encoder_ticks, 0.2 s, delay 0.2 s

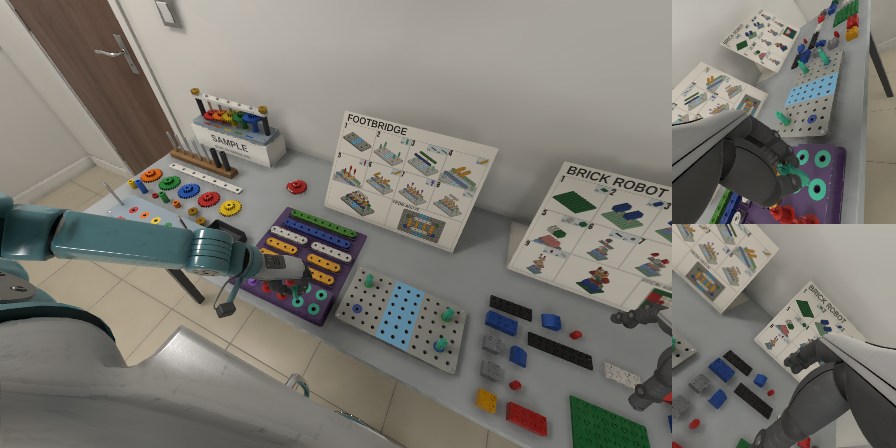R joints 89 81 -103 140 -139 64 -108, 383 -294 253, 0 0 -100, 100 0 0, 96, tips 15 -12 123, 21 106 124, 4 106 125. L joints 29 74 -71 123 31 -24 26, 325 241 97, 5 -6 -100, -71 70 -8, 7, tips 15 -36 123, 24 -56 125, 7 -58 125. Torso joints 397. Base. Camera 110 33 669, 58 28 -77, 43 -90 0
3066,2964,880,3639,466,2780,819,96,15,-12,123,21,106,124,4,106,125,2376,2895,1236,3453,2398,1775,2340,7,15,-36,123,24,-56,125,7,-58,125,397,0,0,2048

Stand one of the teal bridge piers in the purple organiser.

3066,2964,880,3639,466,2780,819,96,15,-12,123,21,106,124,4,106,125,2372,2888,1236,3444,2393,1777,2340,0,16,-54,116,22,-46,121,6,-48,120,397,0,0,2048
